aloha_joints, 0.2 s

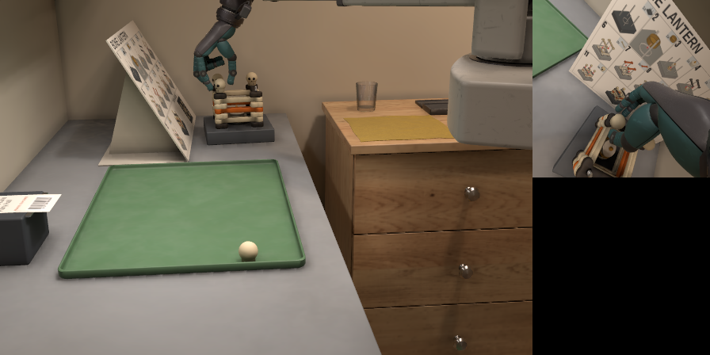R joints 25 88 202 20 -73 -57, 718 -245 142, -19 -12 -97, 85 47 -22, 34, tips 15 23 122, 24 72 123, 6 72 123, -8 31 78, -18 32 70. Torso joints 709. Base. Camera -7 1170 431, 38 -87 -31, -92 -39 -2
[0.434, 1.531, 0.202, 0.343, -1.280, -0.999, 0.36, 0.015, 0.023, 0.122, 0.024, 0.072, 0.123, 0.006, 0.072, 0.123, -0.008, 0.031, 0.078, -0.018, 0.032, 0.070, 0.709, 0.000, 0.000, 0.000]

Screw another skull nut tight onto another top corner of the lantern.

[0.443, 1.533, 0.237, 0.424, -1.495, -1.507, 0.37, 0.015, 0.023, 0.122, 0.024, 0.073, 0.123, 0.006, 0.072, 0.123, -0.008, 0.032, 0.077, -0.018, 0.032, 0.071, 0.709, 0.000, 0.000, 0.000]
